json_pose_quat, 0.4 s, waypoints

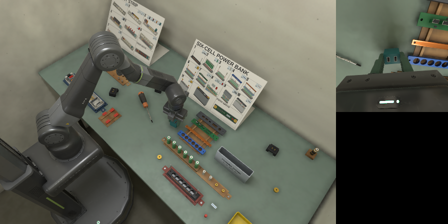R 519 -274 866, 0 0 -100, 23 -97 0, 37. Base. Camera 31 -693 1944, 39 38 -84, 70 -72 1
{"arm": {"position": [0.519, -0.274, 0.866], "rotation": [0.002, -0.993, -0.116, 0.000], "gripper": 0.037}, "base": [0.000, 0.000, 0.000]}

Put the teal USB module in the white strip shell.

{"arm": {"position": [0.466, -0.164, 0.942], "rotation": [0.001, -0.954, -0.301, 0.000], "gripper": 0.027}}
